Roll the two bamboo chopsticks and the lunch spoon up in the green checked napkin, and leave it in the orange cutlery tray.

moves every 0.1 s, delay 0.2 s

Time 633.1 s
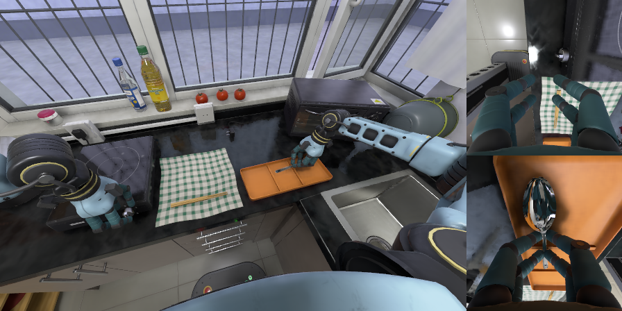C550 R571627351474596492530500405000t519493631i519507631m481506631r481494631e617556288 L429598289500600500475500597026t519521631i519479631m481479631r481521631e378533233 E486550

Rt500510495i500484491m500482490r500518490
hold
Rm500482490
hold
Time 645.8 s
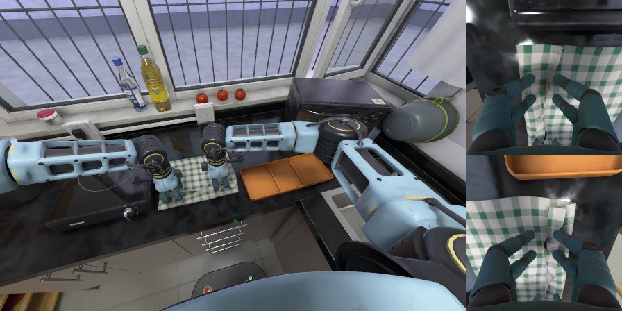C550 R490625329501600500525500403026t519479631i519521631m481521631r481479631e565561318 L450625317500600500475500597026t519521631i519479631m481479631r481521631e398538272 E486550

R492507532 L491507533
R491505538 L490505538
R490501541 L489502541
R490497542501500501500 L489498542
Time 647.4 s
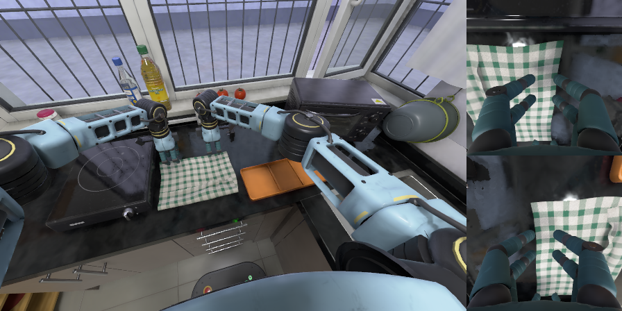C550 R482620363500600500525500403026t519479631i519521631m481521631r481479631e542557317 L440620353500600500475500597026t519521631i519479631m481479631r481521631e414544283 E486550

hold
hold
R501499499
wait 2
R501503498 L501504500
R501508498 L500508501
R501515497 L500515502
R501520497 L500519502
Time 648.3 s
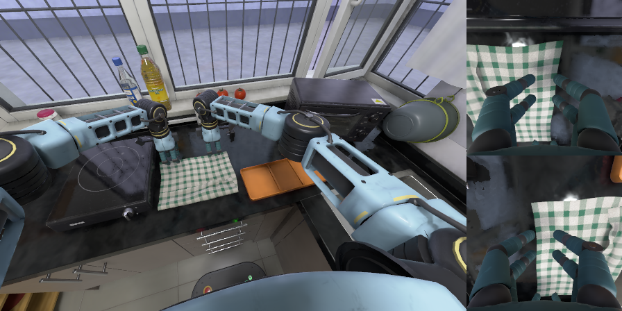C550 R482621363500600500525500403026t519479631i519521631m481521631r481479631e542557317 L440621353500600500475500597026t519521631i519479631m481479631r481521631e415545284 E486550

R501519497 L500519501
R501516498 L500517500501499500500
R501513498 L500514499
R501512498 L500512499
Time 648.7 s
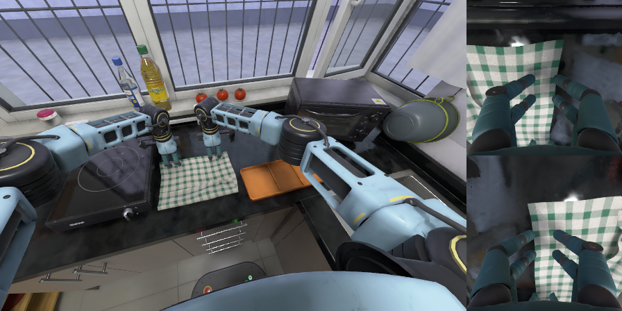C550 R482627363500600500525500403026t519479631i519521631m481521631r481479631e542560316 L440627354500600500475500597026t519521631i519479631m481479631r481521631e416549284 E486550

hold
R501504499
hold
Rt500504500i500496500m500495500r500506500 Lt500495500i500504500m500504500r500496500
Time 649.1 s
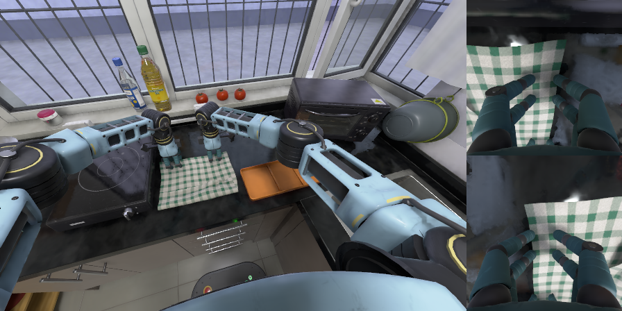C550 R482630363500600500525500403026t519479631i519521631m481521631r481479631e541562316 L440629355500600501474499597026t519521631i519479631m481479631r481521631e417550285 E486550

hold
Rt500504500i500496500 Lr500496500
Rt500504500i500496500m500495500r500506499 Lt500496500i500504500m500504500r500496500
Rt500504500i500496500m500496500r500506499 L500504499t500496500r500496500
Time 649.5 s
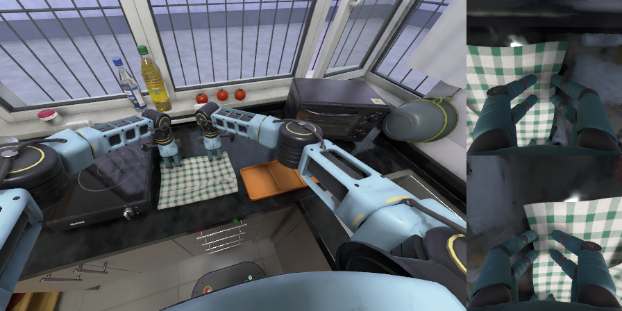C550 R481630363500600500525500403019t519482631i519518631m481517631r481483631e540562316 L440629355500600501474499597018t519517631i519482630m481482630r481518631e417550285 E486550

Rt500504500i500496500m500496500 Li500503501m500503501r500496501
Rt500504500i500496500m500496500r500505500 L500504499t500496501i500503501m500503501r500496501
Rt500504500i500496500m500496500r500504500 Lt500496501i500503501m500503501r500496501
Rt500504500m500496500r500504500 Lt500496500i500504500m500504500r500494499
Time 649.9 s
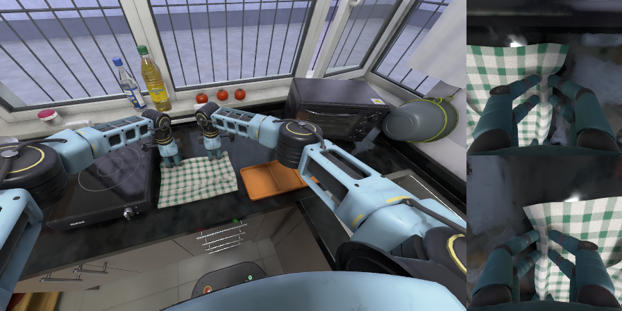C550 R482630363500600500525500403010t519487631i519513630m481513631r481488631e540562316 L440629355500600501474499597011t519512631i519486631m481486631r481514631e417550285 E486550

Rt500504500i500497500m500496500r500505500 Lt500495500i500505500m500505500r500494499
Rt500504501i500496501 Lt500495500m500505500r500494499
Rt500504500m500495500r500506499 Lt500496500i500504500m500504500r500495500
Rt500504500i500496500m500499500r500507499 Li500504500m500504500r500495500
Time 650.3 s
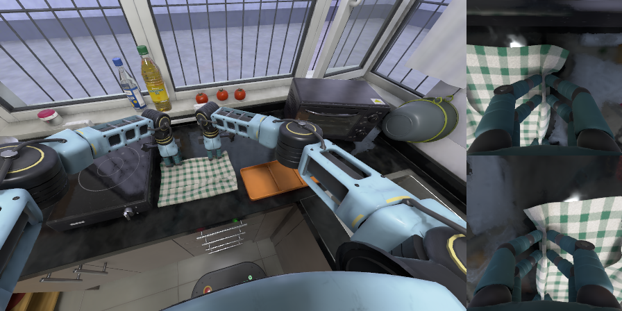C550 R481630363500600500525500403002t519492631i519510631m481511631r481490632e540562316 L440629355500600501474499597000t519507631i519490631m481490631r481510631e417550285 E486550

Rt500505500i500495500r500503499 Lt500501500i500505500m500505500r500494500
Rt500506500i500494500 Li500501500r500493499
Rt500503499i500498499m500497499r500504498 Lm500501500
Rt500508496i500488495m500488496r500513495 Lt500493497i500508496m500509496r500490495
Rt500514493i500480490m500479491r500522490 Lt500487494i500516492m500517491r500482490
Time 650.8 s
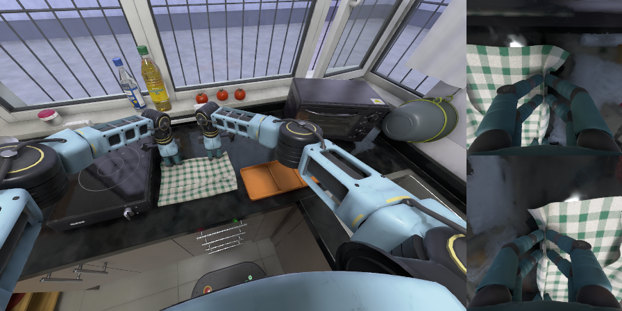C550 R481630364500600500525500403000t519493633i519509633m481512632r481490632e540562317 L440629355500600501474499597000t519508632i519491632m481491632r481509633e417550286 E486550

Rt500518490i500474485m500474486r500527485 Lt500483491i500523487m500524486r500475485
Rr500524486 Lt500484492
R501502499 L500504498m500522488
R501497498i500474486 L500499497r500477487
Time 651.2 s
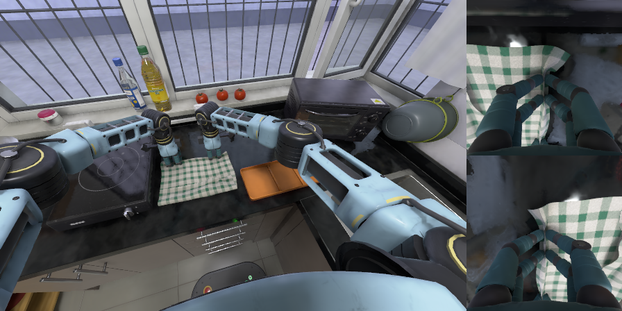C550 R481630363500600500525500403000t519494632i519509632m481509631r481493631e540562316 L440629355500600501474499597000t519507631i519491631m481492631r481507631e417550285 E486550

R501490496 L501492495
R502481492 L502481491
R503472486 L504471486
R505467479 L506464479e484473491
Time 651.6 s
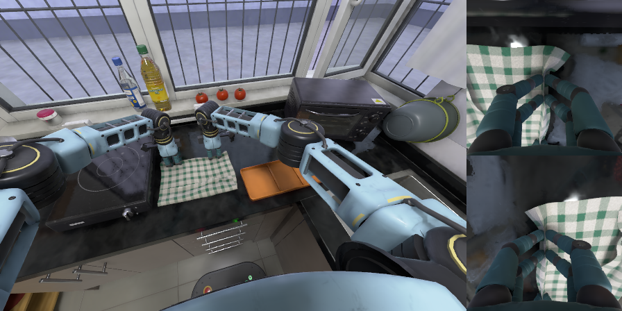C550 R482627362500600500525500403000t519494632i519509632m481509631r481493631e543560316 L440627353500600500474500597000t519507631i519491631m481492631r481507631e415548283 E486550

R507466474 L508463473e482471488
R508468469 L509466467
R509472465 L510470463
R510477461 L511476458
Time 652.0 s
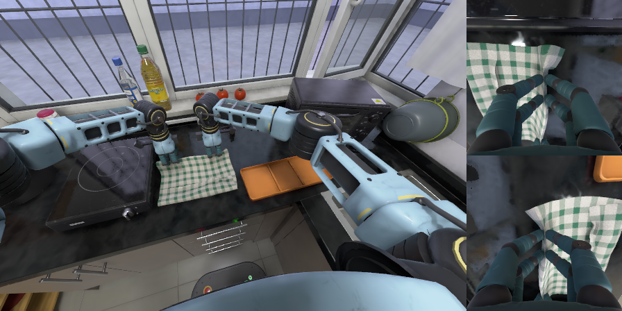C550 R483616355500600501525501403000t519494632i519509632m481509631r481493631e552556319 L443616346500600501474499597000t519507631i519491631m481492631r481507631e408539280 E486550

R511483458 L511482455
R511489456 L512488453
R511494455 L512494452
R511500455 L513500452
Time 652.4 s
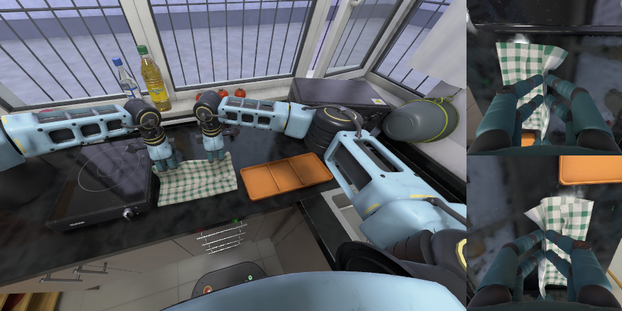C550 R487610341500600501525501403000t519494632i519509632m481509631r481493631e561554320 L446609331500600502474498597000t519507631i519491631m481492631r481507631e401533273 E486550

R512506456 L512506453e488494486
R511512457e514506498 L512512454
R511517458e511506498 L512518456
R510523461 L511524458
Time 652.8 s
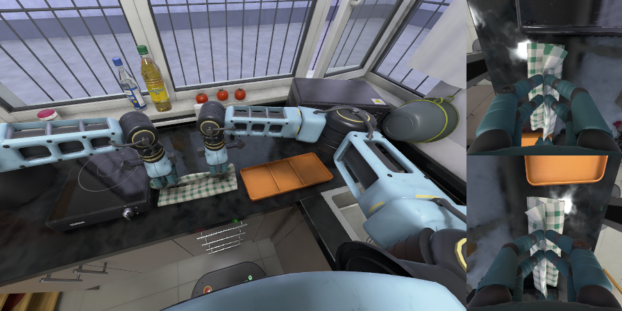C550 R490611327500600501525501403000t519494632i519509632m481509631r481493631e567555319 L450610316500600501474499597000t519507631i519491631m481492631r481507631e396530267 E486550

R509528465 L510529463
R507530471 L508531469
R506529477 L506531476
R504525484 L504527483
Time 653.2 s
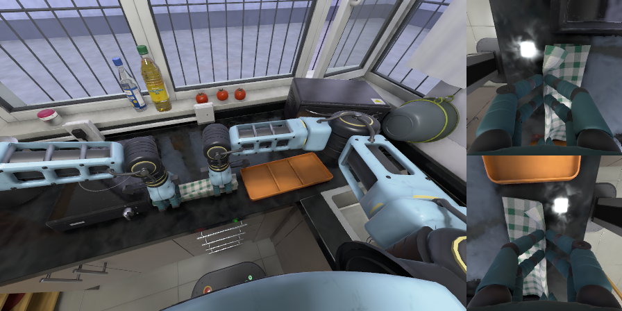C550 R493620315500600501525501403000t519494632i519509632m481509631r481493631e570559318 L454619303500600501474499597000t519507631i519491631m481492631r481507631e394533267 E486550

R503520489 L503522489
R502513494 L502513494
L501506497
hold
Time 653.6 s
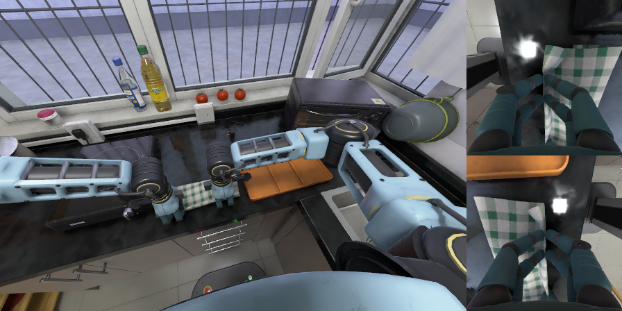C550 R495627311500600500525500403000t519494632i519509632m481509631r481493631e570562317 L455627299500600500474500597000t519507631i519491631m481492631r481507631e395536268 E486550

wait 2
Rt500515492i500478488m500479489r500521488 Lt500486493i500520489m500519489r500480488
Rt500503496i500491494m500492495r500507495 Lt500497497i500507495m500507495r500493495
Rt500490499i500506498m500507499r500491499 Lt500510500i500493500m500492500r500508499
Rt500486500i500512500m500512500r500486500 Lt500514500i500488500m500487500r500514500
Rt500485501i500515501m500514501r500484501 Lt500515501i500485501m500485501r500515501
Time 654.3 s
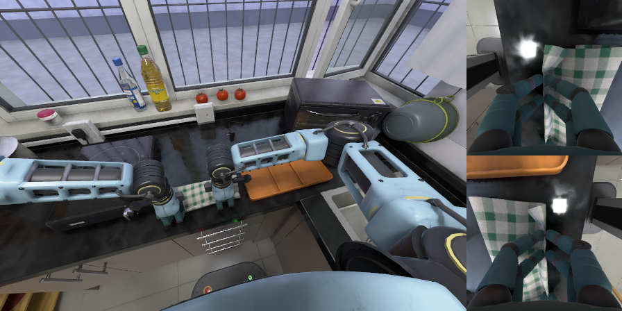C550 R495628311500600500525500403000t519493631i519508631m481509631r481493631e570563317 L455628299500600500474500597000t519507630i519491630m481492630r481508631e395536268 E486550

Rt500492500i500510501m500509501r500490501 Lt500508501i500490501m500490501r500510501
Lt500502500i500496500m500496500r500504500
Ri500501500 Lm500499500
R501500495 L502501495
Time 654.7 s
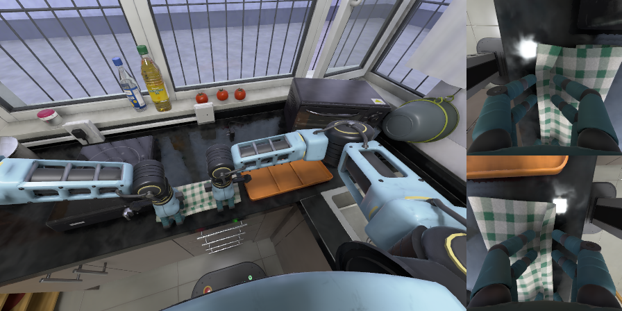C550 R495628311500600500525500403026t519478631i519521631m481521631r481479631e570563317 L455628299500600500474500597027t519522631i519479631m481479631r481521631e395536268 E486550

R503502488 L503502488
R505504480 L505503480
R507504473 L507503473
R508502471 L508501470
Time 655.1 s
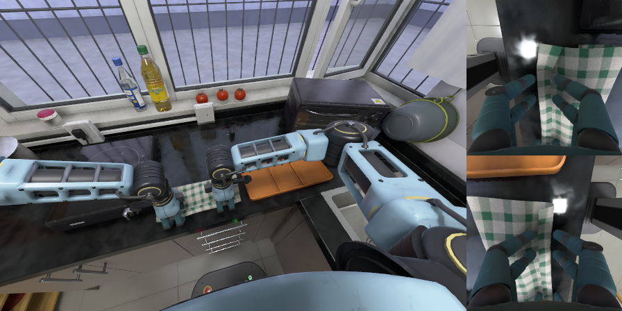C550 R495628309500600500525500403026t519479631i519521631m481521631r481479631e570563317 L455628297500600500474500597026t519521631i519479631m481479631r481521631e394537268 E486550

R508500471 L507500471e500499499
R506492479 L505492479e500492498
R503479489500500499500 L502479490499500501500e499487495
R501471504 L498471504
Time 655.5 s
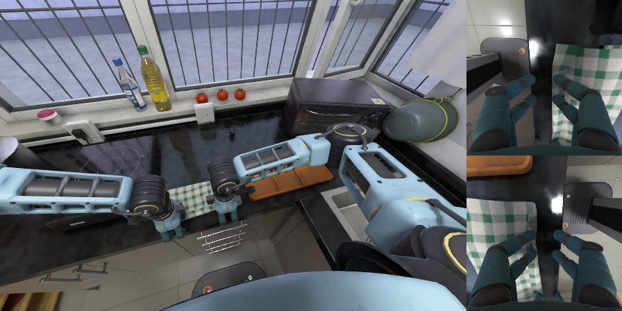C550 R497629300500600501525501403026t519479631i519521631m481521631r481479631e571564317 L458629288500600501474499597026t519521631i519479631m481479631r481521631e394536267 E486550

R499472519500500498500 L492472518499501502500
R498478531500500498500 L487479529499501502500
R499486538500500498500 L483485536499500503500
R500491541501500498500 L481491538
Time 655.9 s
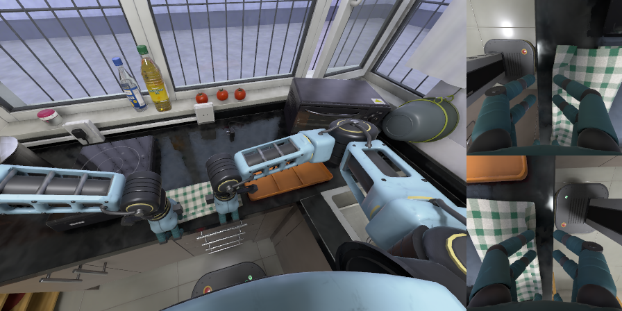C550 R498620302501600501525500403026t519479631i519521631m481521631r481479631e571560318 L456620290499600500475500597026t519521631i519479631m481479631r481521631e393532265 E486550

R503495542501500498500 L479495537500500502500
R505497542501500498500 L477498536500500502500
R507499541501500498500 L475500534500501503500
R509501539501500498500 L474501532e503501504
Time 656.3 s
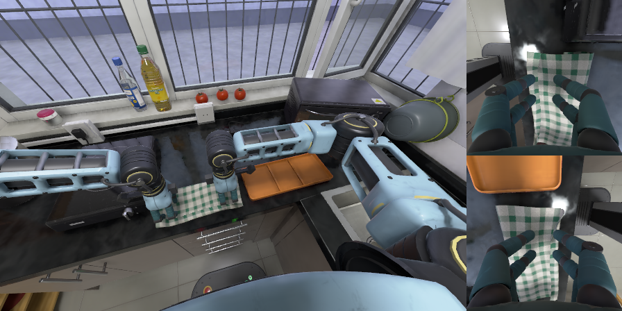C550 R498617316504600500525499403026t519479631i519521631m481521631r481479631e572558318 L450617302496600499475500597026t519521631i519479631m481479631r481521631e393532264 E486550

R510503535501500498500 L475503528500500503500
R511503529501500498500 L478503523500500503500
R510503523502500498500 L482503517
R508502515502500498500 L487502511500500502500
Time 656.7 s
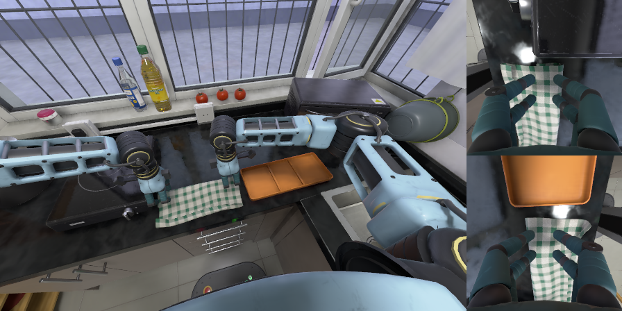C550 R500618329506600501525499403026t519479631i519521631m481521631r481479631e573557318 L441618313494600498475501597026t519521631i519479631m481479631r481521631e394533266 E486550

hold
R502500502
hold
R500500499500500500500
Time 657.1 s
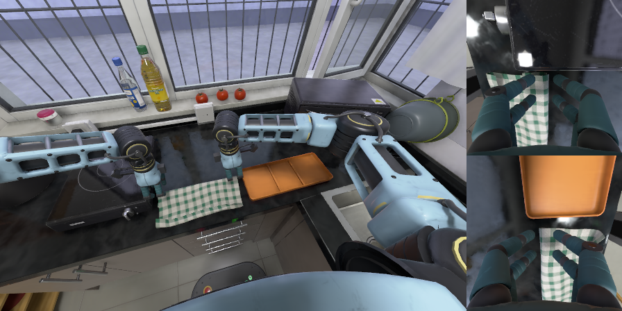C550 R503619334508600502525500403026t519479631i519521631m481521631r481479631e573557318 L436619317492600497475501597026t519521631i519479631m481479631r481521631e394533266 E486550

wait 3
R501502498 L501502498
R501505496 L501506496
R502510495 L501510495
R502514493 L501513494
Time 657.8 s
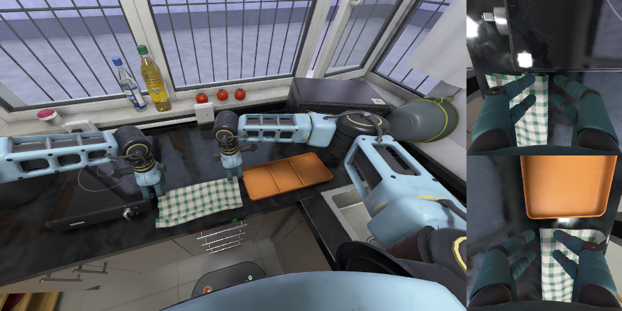C550 R503619334508600502525500403026t519479631i519521631m481521631r481479631e573557318 L437619317492600498475500597026t519521631i519479631m481479631r481521631e394534266 E486550

R502516493 L502515494
R502517494 L502517494
R501515496 L501515496
R501512497 L500512497
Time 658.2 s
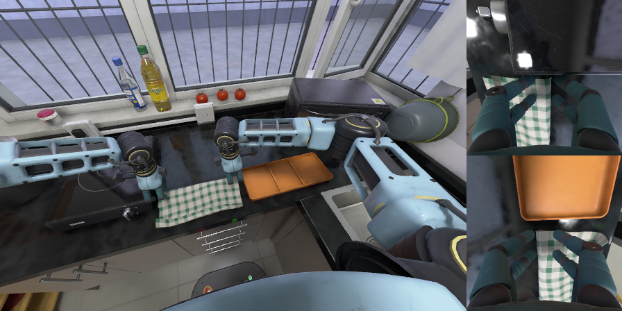C550 R503624332508600502525500403026t519479631i519521631m481521631r481479631e573559317 L437624315492600498475500597026t519521631i519479631m481479631r481521631e394536267 E486550

R500511498 L500511498
R501510498 L500510499
R501508499 L501507499
L501504499
